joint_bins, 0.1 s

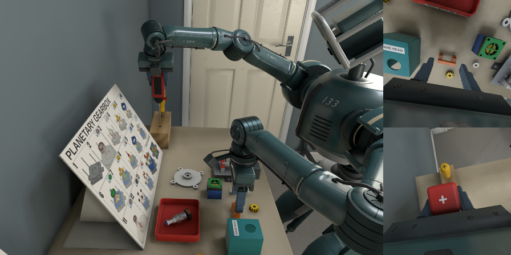R joints 119 1 -134 31 -67 109 -71, 598 -224 246, -5 -49 -87, -100 8 1, 42. L joints 94 50 -89 120 -86 92 -116, 386 181 57, 0 1 -100, -10 -99 -1, 60. Torso joints 313. Base. Camera 577 743 576, -9 -88 -47, -100 9 3

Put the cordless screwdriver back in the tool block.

128 129 128 132 128 126 131 74 126 128 127 129 126 127 128 138 128 128 128 128
